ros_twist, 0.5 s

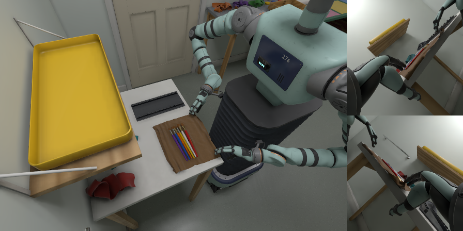R 329 -113 1, 55 32 -77, 66 38 64, 75, tips 12 -4 104, 18 83 105, 3 83 106. L 329 145 1, 56 -32 -76, -66 38 -64, 75, tips 12 5 105, 18 -83 106, 4 -83 105. Base. Camera 673 336 709, -26 -53 -80, -91 40 3

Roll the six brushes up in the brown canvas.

right_twist: {linear: {x: 0.005, y: 0.000, z: -0.009}, angular: {x: 0.00, y: 0.00, z: 0.00}}
right_gripper: {position: 0.074}
right_thumb: {thumb_x: 0.000, thumb_y: 0.000, thumb_z: 0.000}
right_index: {index_x: 0.000, index_y: 0.000, index_z: 0.000}
right_middle: {middle_x: 0.000, middle_y: 0.000, middle_z: 0.000}
left_twist: {linear: {x: -0.002, y: 0.001, z: -0.008}, angular: {x: 0.00, y: 0.00, z: 0.00}}
left_gripper: {position: 0.075}
left_thumb: {thumb_x: 0.000, thumb_y: 0.000, thumb_z: 0.000}
left_index: {index_x: 0.000, index_y: 0.000, index_z: 0.000}
left_middle: {middle_x: 0.000, middle_y: 0.000, middle_z: 0.000}
cmd_vel: {linear: {x: 0.000, y: 0.000}, angular: {z: 0.000}}
